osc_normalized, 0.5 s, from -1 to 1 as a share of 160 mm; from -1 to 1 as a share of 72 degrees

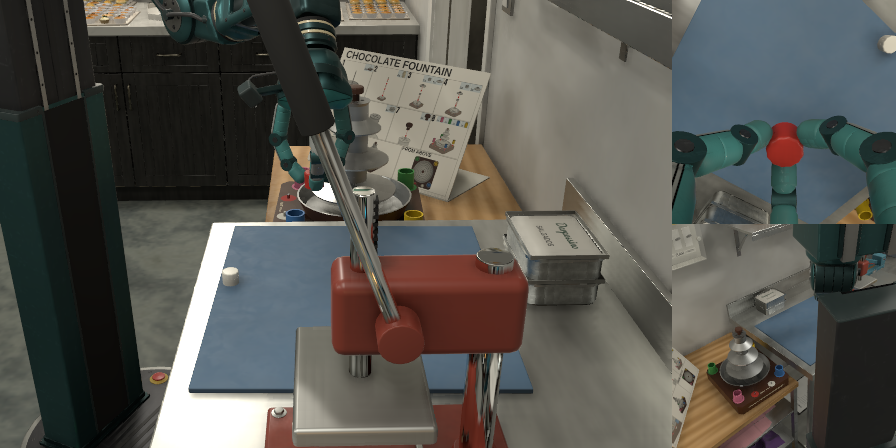R 611 -269 1104, 0 0 -100, -52 85 0, 21, tips 0 -18 152, 17 10 152, -16 9 153. Base. Camera 1010 -1074 1458, -38 82 -43, 91 42 0

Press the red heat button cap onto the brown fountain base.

[-0.395, 0.594, -0.237, -0.003, -0.003, 0.017, 0.93, 0.000, 0.015, -0.007, -0.020, -0.012, -0.011, 0.020, -0.008, -0.013, 0.000, 0.000, 0.000]
